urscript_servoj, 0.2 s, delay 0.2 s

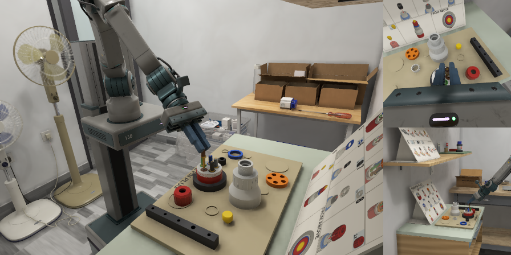R joints 43 29 33 119 -151 17 -42, 645 -151 129, 76 -15 -64, -19 -98 1, 9. Torso joints 535. Camera 980 -553 394, -63 68 -38, 75 66 -6
servoj([0.7533, 0.5094, 0.5809, 2.0732, -2.6331, 0.2987, -0.7291])
rq_move(234)
set_torso([0.535])

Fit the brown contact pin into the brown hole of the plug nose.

servoj([0.8316, 0.6082, 0.6799, 2.0859, -2.6256, 0.3889, -0.8124])
rq_move(240)
set_torso([0.534])
